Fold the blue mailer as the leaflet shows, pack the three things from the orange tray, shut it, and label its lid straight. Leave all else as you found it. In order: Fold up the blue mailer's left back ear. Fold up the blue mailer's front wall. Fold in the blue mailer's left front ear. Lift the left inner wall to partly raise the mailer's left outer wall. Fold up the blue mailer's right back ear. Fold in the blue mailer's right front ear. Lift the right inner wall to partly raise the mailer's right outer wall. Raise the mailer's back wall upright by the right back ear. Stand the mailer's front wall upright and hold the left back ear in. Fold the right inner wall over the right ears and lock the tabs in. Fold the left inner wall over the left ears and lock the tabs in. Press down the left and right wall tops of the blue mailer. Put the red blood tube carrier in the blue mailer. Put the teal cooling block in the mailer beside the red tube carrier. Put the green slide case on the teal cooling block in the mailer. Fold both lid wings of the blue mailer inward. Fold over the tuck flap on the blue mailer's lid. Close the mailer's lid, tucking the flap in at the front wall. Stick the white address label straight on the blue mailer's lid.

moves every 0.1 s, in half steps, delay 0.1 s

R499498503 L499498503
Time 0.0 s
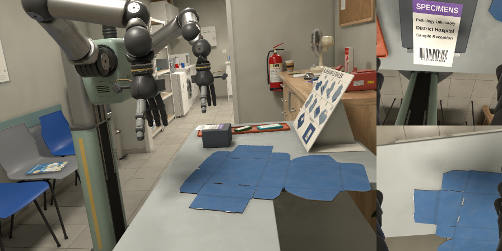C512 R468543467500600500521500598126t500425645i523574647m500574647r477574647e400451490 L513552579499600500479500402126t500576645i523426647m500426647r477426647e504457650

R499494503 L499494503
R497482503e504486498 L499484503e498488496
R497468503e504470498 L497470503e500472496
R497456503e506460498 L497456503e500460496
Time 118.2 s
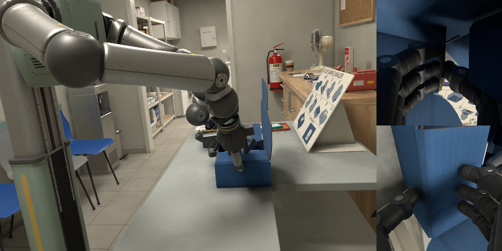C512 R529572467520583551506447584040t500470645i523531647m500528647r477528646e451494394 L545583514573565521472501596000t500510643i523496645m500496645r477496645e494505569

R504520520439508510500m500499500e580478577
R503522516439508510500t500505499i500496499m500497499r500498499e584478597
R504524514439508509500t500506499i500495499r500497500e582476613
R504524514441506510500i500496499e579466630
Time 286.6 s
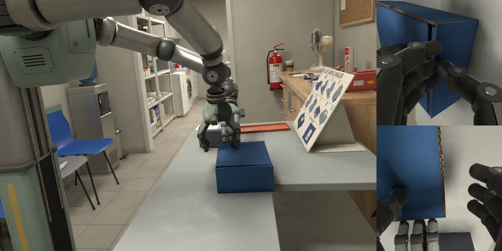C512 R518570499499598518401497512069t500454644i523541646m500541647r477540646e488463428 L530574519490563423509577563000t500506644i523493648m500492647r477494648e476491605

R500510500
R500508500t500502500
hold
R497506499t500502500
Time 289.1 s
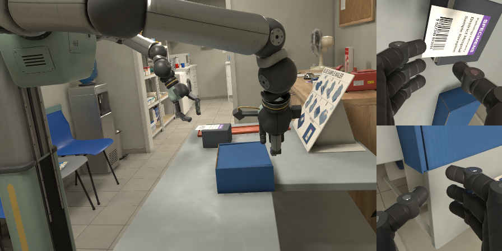C512 R549557448508581558511441580018t500479645i523515647m500515647r477518646e472476391 L497561582549586485586450492029t500524644i523477647m500477647r477477647e421466645

Rt500505500i500495500m500495500r500496500 L486498519510512487500
Rt500505500i500495500m500495500r500496500 L499500503503504497500
Rt500505500i500495500m500495500r500496500
Rt500505500i500495500m500495500r500496500
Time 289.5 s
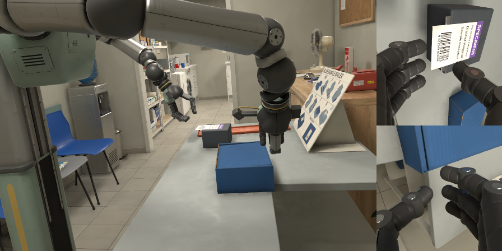C512 R549558448508581558511441580007t500484645i523510647m500510647r477513646e472476391 L495561587555582486580443480029t500524644i523477647m500477647r477477647e408465646

Rt500505500i500495500m500495500r500496500
Rt500505500r500496500 L495496498
R494496502t500505500r500495500
R494496502t500505500r500495500
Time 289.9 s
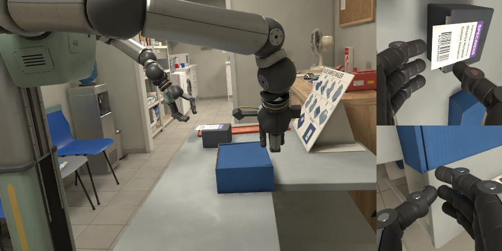C512 R549557448508581558511441580000t500489645i523505647m500505647r477509646e472476391 L494561586555582486580443480029t500524644i523477647m500477647r477477647e407465646

Rt500502499i500499499m500498499r500499500
Rt500504498i500498499m500497498r500499499 L497498499
hold
L497500499
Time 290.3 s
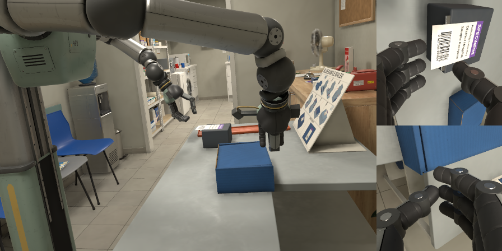C512 R549557449508581558511441580000t500492645i523503646m500506647r477505646e471476391 L494560586555582486580443480029t500524644i523477647m500477647r477477647e407465646

L508514492
Rm500496499 L522534486
L532544484
L532546484
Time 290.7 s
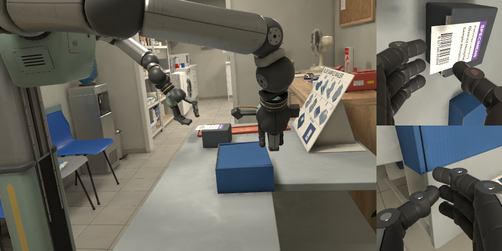C512 R548557449508581558511441580000t500492645i523502646m500506647r477505646e471476391 L498566585555582486580443480029t500524644i523477647m500477647r477477647e413466646

L523536488
L514524492
L507510495501500497500
L501502497
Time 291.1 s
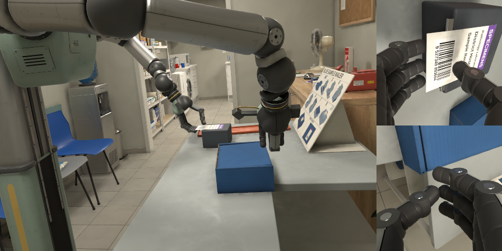C512 R549557449508581558511441580000t500492645i523502646m500506647r477505646e471476391 L503573582555582486580443480029t500524644i523477647m500477647r477477647e424469644

hold
hold
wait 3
L500498500
hold
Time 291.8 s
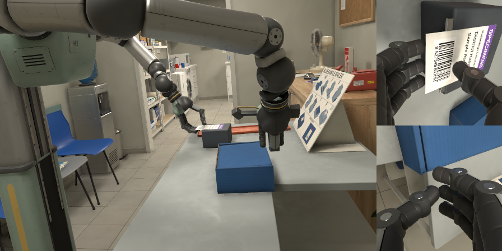C512 R549557449508581558511441580000t500492645i523502646m500506647r477505646e471476391 L503573582556582486579442480029t500524644i523477647m500477647r477477647e425469644

hold
Lt500497500i500503500m500503500r500503500
Lt500481497i500510500m500513497r500510500
Li500510500m500513497
Lt500483497i500509500m500513497r500508500
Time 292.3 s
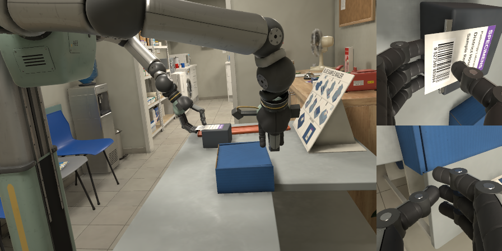C512 R549557449508581558511441580000t500492645i523502646m500506647r477505646e471476391 L504573582556582486579442480022t500520644i523480647m500481646r477480647e425469644

Lt500490498m500512497
Lt500490498m500512497
L497500499t500486496m500513496
Lt500482494r500501500
